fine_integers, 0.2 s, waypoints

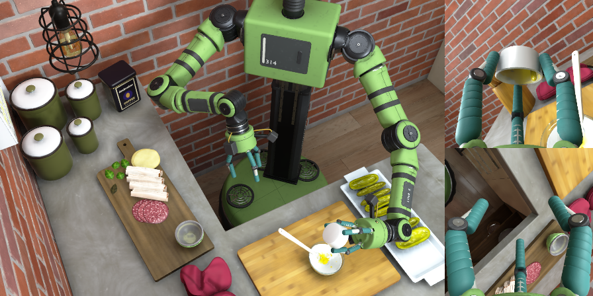R 485 -7 1056, 35 34 -87, 63 60 49, 86. L 649 272 1119, 54 -71 45, -73 -66 -18, 61. Camera 1261 206 2239, -57 -22 -80, -31 95 -3
48487,-698,105578,11249,26374,6901,8587,64944,27170,111937,11783,-7418,21154,6059

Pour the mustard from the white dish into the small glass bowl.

48464,-705,105585,11248,26373,6901,8586,64997,26958,112049,12280,-8321,20974,5195
